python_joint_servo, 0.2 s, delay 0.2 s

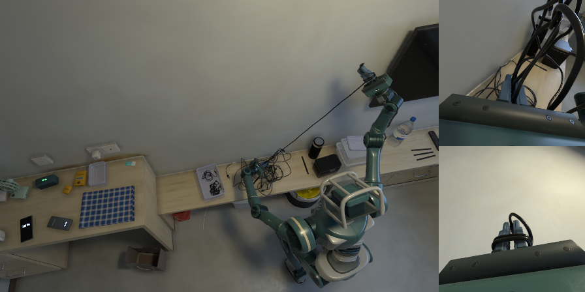R joints 118 26 -18 68 56 -58 -74, 472 -253 1024, 77 41 48, -34 -38 86, 9. L joints 49 17 -43 42 111 -62 -91, 617 64 138, 21 -90 -38, -97 -22 -1, 5. Torso joints 182. Base. Camera -151 631 1998, 48 -15 -86, -40 -91 -7
right.servo_j([2.052, 0.445, -0.316, 1.181, 0.971, -1.020, -1.300])
right.gripper.move(0.009)
left.servo_j([0.850, 0.288, -0.743, 0.730, 1.941, -1.080, -1.588])
left.gripper.move(0.005)
torso.move(0.182)
base.move(0.000, 0.000, 0.000)

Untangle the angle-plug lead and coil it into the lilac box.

right.servo_j([2.083, 0.410, -0.345, 1.142, 0.965, -1.047, -1.295])
right.gripper.move(0.000)
left.servo_j([0.847, 0.289, -0.741, 0.722, 1.941, -1.080, -1.592])
left.gripper.move(0.000)
